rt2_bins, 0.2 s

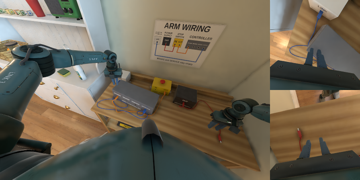R 358 -426 67, -8 3 -100, 18 98 2, 30. L 567 218 145, -1 0 -100, 5 -100 0, 13. Base. Camera 107 10 612, 66 9 -75, 13 -99 0

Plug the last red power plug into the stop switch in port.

0 113 102 123 130 141 127 186 128 128 128 128 128 128 225 128 128 128
